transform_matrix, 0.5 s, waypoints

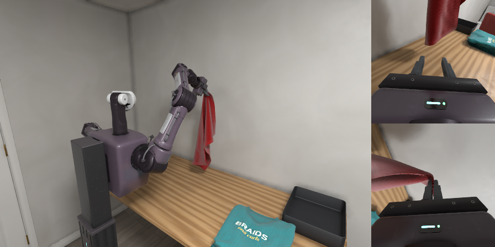R 628 -111 666, 85 0 -53, 53 0 85, 3. L 480 134 221, 60 -72 -34, -77 -64 0, 44. Base. Camera -413 -844 779, 73 64 -24, 66 -75 0
right matrix: 0.000 0.526 0.851 0.628 1.000 -0.004 0.002 -0.111 0.005 0.851 -0.525 0.666; gripper: 0.003
left matrix: 0.223 -0.765 0.604 0.480 -0.261 -0.644 -0.719 0.134 0.939 0.003 -0.343 0.221; gripper: 0.044
base: 0.000 0.000 0.000

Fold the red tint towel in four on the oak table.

right matrix: 0.000 0.522 0.853 0.628 1.000 -0.005 0.003 -0.111 0.005 0.853 -0.522 0.666; gripper: 0.001
left matrix: 0.223 -0.765 0.604 0.480 -0.261 -0.644 -0.719 0.134 0.939 0.003 -0.344 0.221
